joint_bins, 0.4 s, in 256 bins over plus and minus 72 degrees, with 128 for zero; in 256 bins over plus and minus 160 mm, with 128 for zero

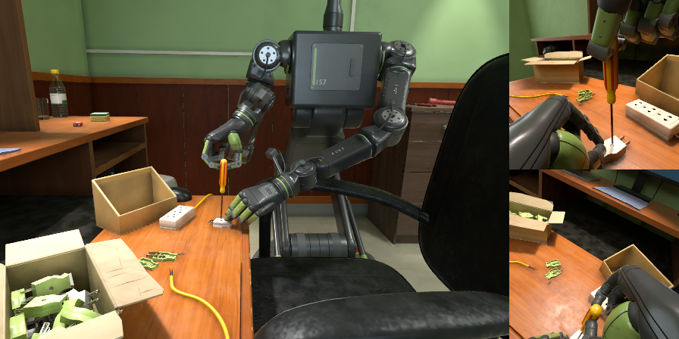R joints 1 17 -1 131 -22 -107 77, 396 -352 148, 33 1 -94, 21 -98 7, 7, tips 17 28 107, 19 55 107, 7 44 66, -10 42 59, -21 41 53. L joints 47 -16 -96 47 -14 -6 111, 405 -331 28, -14 -67 -73, -80 51 -31, 0, tips 18 -37 120, 19 -49 124, 6 -45 63, -10 -43 56, -22 -42 51. Torso joints 270. Camera 1155 -299 342, -97 4 -24, 4 100 1

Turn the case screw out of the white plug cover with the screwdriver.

127 128 128 127 128 129 129 13 128 128 128 128 128 128 128 128 128 128 128 128 128 128 128 128 128 128 128 128 128 128 0 128 128 128 128 128 128 128 128 128 128 128 128 128 128 128 128
